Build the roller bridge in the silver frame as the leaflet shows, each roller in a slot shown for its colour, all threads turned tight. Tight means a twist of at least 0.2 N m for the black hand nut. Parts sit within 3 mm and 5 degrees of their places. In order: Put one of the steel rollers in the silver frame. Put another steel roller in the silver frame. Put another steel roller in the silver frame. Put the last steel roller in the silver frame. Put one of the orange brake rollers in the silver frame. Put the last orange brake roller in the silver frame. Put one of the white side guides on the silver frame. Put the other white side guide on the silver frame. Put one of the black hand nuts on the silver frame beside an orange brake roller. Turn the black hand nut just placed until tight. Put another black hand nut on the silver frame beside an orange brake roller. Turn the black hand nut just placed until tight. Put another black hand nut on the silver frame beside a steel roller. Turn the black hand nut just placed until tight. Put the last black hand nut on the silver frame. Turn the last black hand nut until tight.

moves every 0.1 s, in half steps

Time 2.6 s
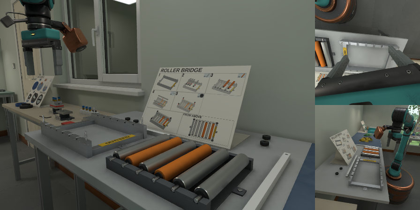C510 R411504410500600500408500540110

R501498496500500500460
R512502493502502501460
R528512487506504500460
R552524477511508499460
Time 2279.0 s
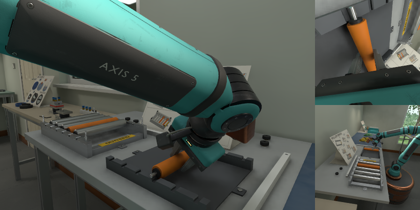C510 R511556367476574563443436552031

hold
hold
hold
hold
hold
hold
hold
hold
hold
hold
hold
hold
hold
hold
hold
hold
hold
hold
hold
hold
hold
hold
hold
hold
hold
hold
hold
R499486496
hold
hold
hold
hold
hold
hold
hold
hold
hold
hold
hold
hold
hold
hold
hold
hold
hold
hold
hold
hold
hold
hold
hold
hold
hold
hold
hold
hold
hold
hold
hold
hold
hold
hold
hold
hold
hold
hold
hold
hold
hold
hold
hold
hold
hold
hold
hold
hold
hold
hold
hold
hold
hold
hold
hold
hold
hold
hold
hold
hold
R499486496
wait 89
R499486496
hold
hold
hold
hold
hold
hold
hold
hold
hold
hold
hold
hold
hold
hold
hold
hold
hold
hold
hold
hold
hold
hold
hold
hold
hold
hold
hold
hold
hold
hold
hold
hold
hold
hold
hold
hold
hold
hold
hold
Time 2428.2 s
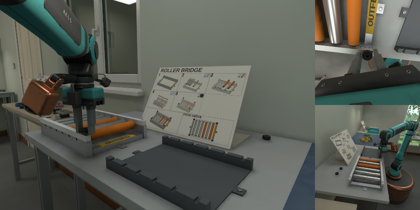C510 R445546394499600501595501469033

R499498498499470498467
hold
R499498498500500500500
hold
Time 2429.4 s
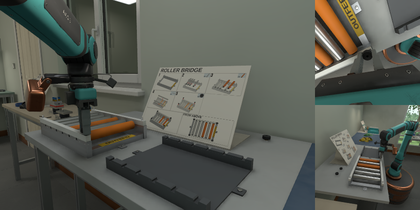C510 R445546394500600500547500411024

R501498498502634501500
R501498498502634501500
R501498498502634501500
R501498498502634501500
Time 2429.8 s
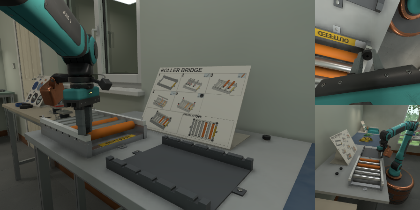C510 R445546394500600500468500405024

R501498496500634500500
R501498496500634500500
R501498496500634500500
R501498496500634500500
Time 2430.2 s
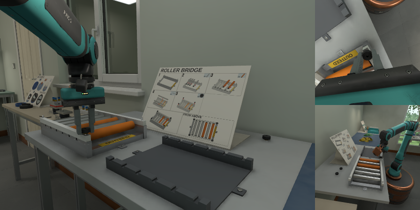C510 R445546394500600500410500457024

R501498496500634500500
R501498496500634500500
R501498496500634500500
R499498496500636500500
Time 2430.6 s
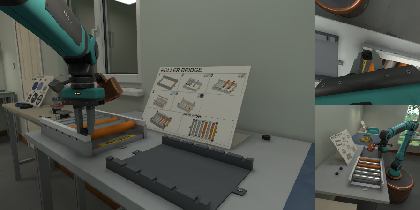C510 R445546394500600500406499535024

R499498496500636500500
R499498496500634500500
R499498496500634500500
R499498496500634500500
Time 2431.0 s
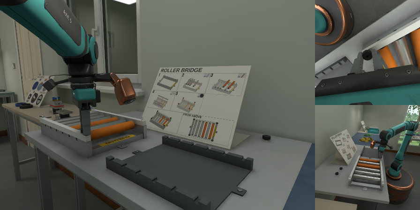C510 R445546394500600501461499592024

R499498496500634500500
R499498498500634500500
R499498498499634502500
R499498498499634502500
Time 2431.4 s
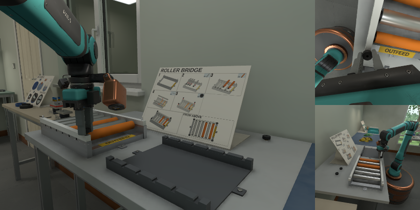C510 R445546394500600501540499592024

R499498498499634502500
R499498498499634502500
R499498498499614502500
R499498498499572502500
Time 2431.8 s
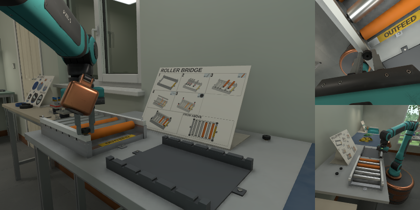C510 R445546394500600500591500540024

hold
hold
hold
hold
R499498498500500500510
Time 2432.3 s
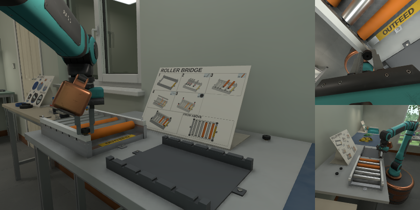C510 R445546394500600500594500534024

R499498498500500500509
hold
hold
R501498498500480500500
R501498498500438500500
